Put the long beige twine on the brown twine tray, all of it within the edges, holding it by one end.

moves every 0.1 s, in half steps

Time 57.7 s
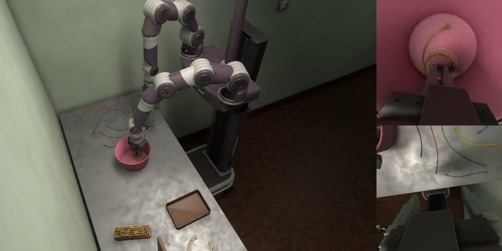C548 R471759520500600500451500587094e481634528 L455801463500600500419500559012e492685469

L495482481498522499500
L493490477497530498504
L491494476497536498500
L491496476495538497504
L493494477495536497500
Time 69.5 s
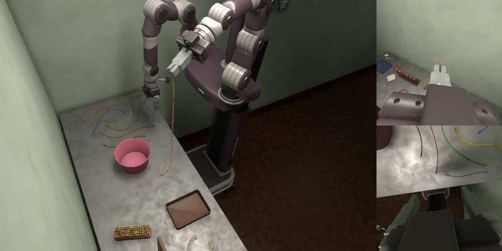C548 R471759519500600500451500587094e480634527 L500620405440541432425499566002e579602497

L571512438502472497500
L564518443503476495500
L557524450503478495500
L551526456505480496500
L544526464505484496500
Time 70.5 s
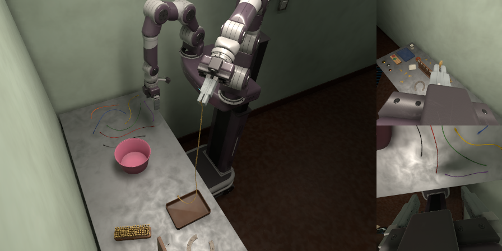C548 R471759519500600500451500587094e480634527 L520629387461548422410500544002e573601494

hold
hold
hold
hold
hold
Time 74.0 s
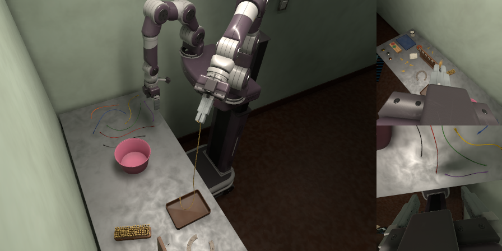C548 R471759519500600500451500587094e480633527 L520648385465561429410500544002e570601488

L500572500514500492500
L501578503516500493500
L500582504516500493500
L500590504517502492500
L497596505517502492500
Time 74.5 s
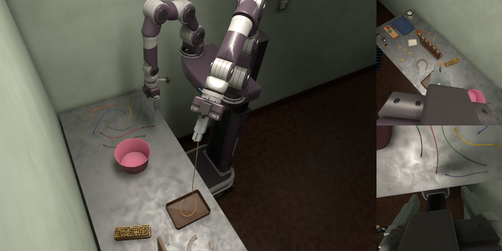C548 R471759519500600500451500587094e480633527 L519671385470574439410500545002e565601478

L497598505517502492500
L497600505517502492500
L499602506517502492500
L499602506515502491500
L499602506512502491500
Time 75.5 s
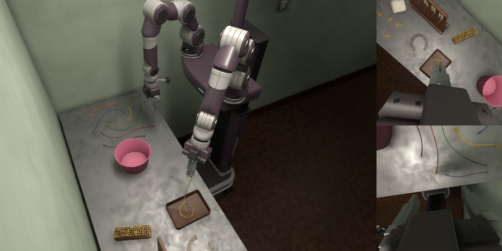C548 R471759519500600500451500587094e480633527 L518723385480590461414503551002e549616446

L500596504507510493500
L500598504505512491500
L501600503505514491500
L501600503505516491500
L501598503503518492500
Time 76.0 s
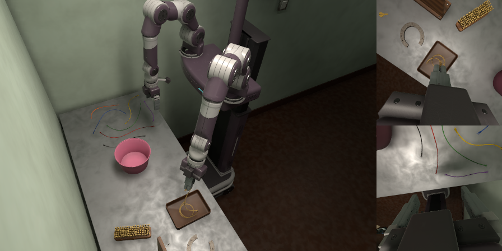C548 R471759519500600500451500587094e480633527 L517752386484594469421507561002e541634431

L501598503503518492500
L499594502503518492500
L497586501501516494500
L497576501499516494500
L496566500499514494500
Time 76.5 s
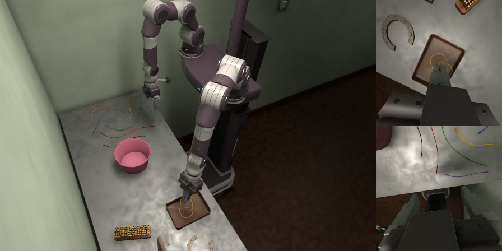C548 R471759519500600500451500587094e480633527 L517777386486596474432510573002e536655422

L494556499498512496500
L491548499498510499500
L491546499498510499500
L492546497497510498500
L492546497497510498500
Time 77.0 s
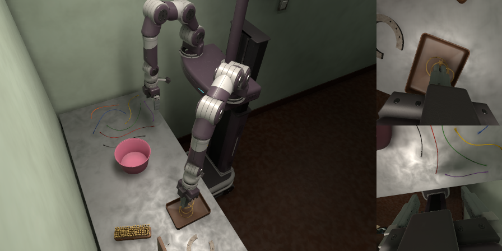C548 R471759519500600500451500587094e480633527 L514791385486596474440513579002e533669419

L492542497498510499500
L493536500498508499500
L496528502498506499500
L497518501
L498508499498502499500
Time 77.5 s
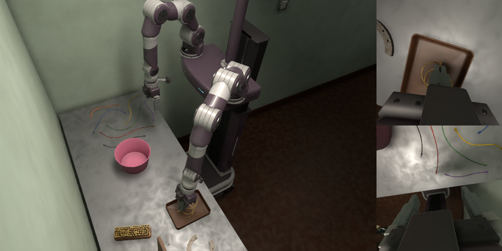C548 R471759519500600500451500587094e480633527 L513799384486596474444514582002e532678419

hold
L501498503
L501498503
hold
L502498501500500500518
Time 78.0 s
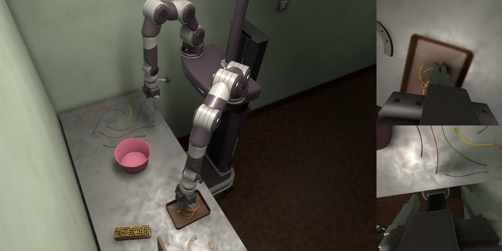C548 R471759519500600500451500587094e480633527 L513799384486596474445514582002e532679419

hold
hold
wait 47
L501496503
L501490503
L501480503500500500503
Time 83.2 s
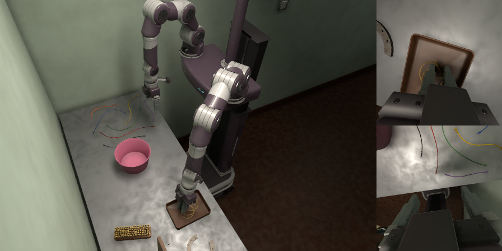C548 R471759519500600500451500587094e480633527 L513799384486596474445514582020e532678419

L502464504502498501500
L505450508502494501508
L511438512504486500500
L521434520510478499513
L526434526513470498500
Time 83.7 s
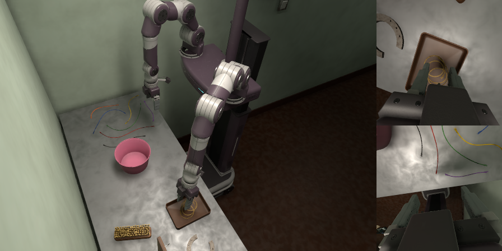C548 R471759519500600500451500587094e480633527 L515786386488596476437511577044e533665420

L527436529514466500512
L525446527514470500500
L523456524513474498500
L521460523511478497500
L517472518507484497500
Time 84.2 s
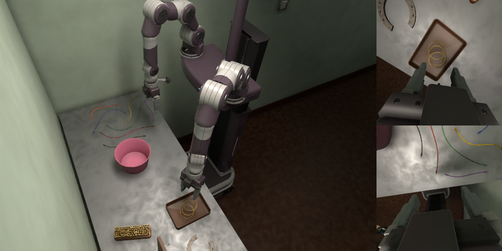C548 R471759519500600500451500587094e480633527 L520772392492598484420503559056e535649419

L510488511504492498500
hold
L504500505
hold
hold
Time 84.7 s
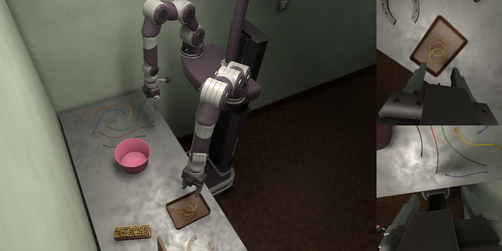C548 R471759519500600500451500587094e480633527 L522771393493599486418503557056e535648418

hold
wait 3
L502498504
hold
L501498506501500498500
L500498504501500498511
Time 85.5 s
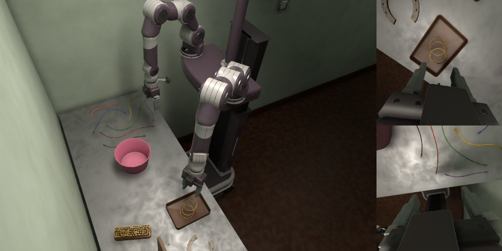C548 R471759519500600500451500587094e480633527 L522771393493599486418503557056e535648418

L503492507501496498500
L508486510503492499500
L510482514504490498500
Re500500500 L511480516506490499500e504484509
L509478512504490498500
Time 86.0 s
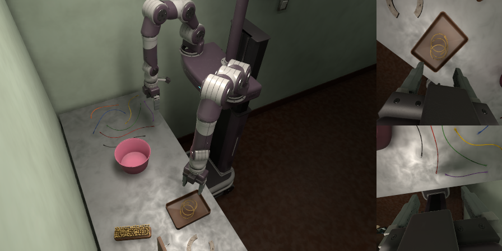C548 R471759519500600500451500587094e479633526 L523768395494599488414501551067e535644418

Re504502505 L511480509502490497503e507488516
hold
Re504502505 L504496505502498497500e504504517
Le505506519
Le506510520
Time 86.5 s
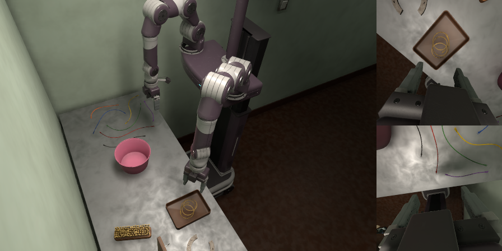C548 R471759519500600500451500587094e480634527 L524765396495599488412501548070e535641418

Le508508521
Le506508520
Le506508520
Le506508520
Le506508520
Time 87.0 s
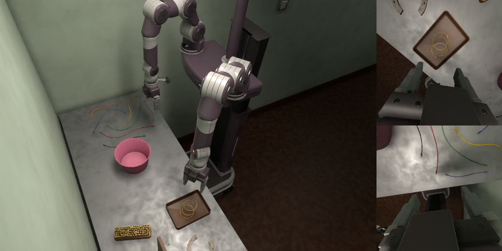C548 R471759519500600500451500587094e480633527 L524765396495599488412501548070e535641418

Le506508520
Le506508520
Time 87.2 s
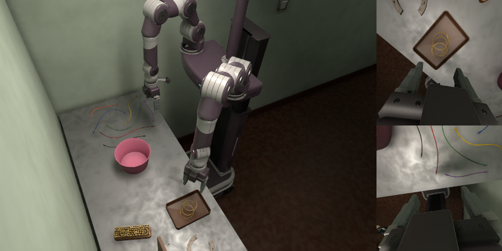C548 R471759519500600500451500587094e480633527 L524765396495599488412501548070e535641418

L501498503500500500500
hold
hold
L502498504
done
